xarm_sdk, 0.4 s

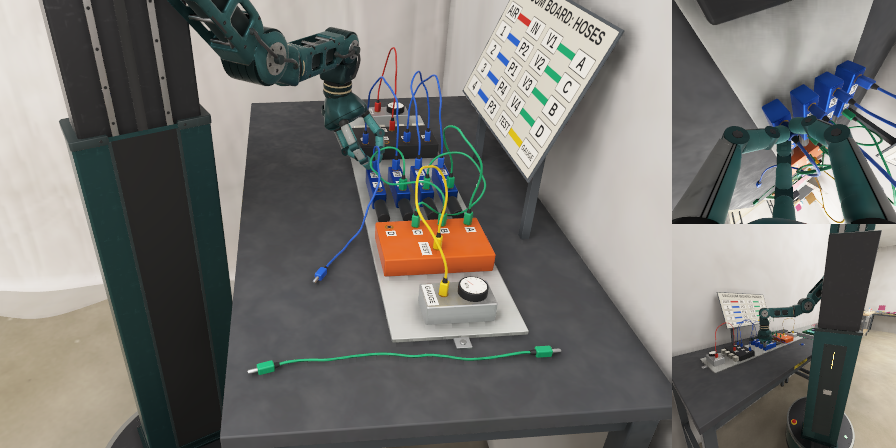R -70 445 61, 57 20 -80, 75 27 61, 5, tips 0 -1 145, 14 8 152, -13 7 153. Base. Camera 906 -169 647, -74 40 -54, 48 88 0
arm.set_servo_cartesian([-69.8, 445.1, 61.1, 142.7, 0.3, 109.8])
arm.set_gripper_position(26)
arm.move_thumb(0.0, -1.3, 145.3)
arm.move_index(13.5, 7.8, 152.1)
arm.move_middle(-12.8, 7.4, 152.7)
base.move(0.0, 0.0, 0.0)

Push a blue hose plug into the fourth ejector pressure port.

arm.set_servo_cartesian([-71.5, 443.6, 72.4, 142.8, 0.3, 109.8])
arm.set_gripper_position(90)
arm.move_thumb(0.0, -12.9, 148.5)
arm.move_index(18.1, 10.1, 150.9)
arm.move_middle(-16.9, 10.4, 151.4)
